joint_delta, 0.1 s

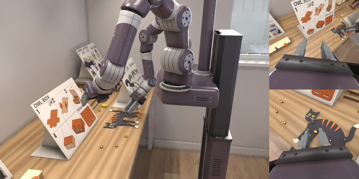R joints 31 34 86 73 117 51 -16, 337 -177 869, 53 48 -69, 68 -74 0, 33. L joints 53 9 37 107 -117 -56 -148, 371 327 1134, 54 -51 -67, -69 -72 0, 50. Torso joints 849. Base. Camera 52 1136 1478, 17 -93 -33, -98 -18 0

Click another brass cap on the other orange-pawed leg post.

R421500498503482496497500 L500501500499500499500500 B500500500
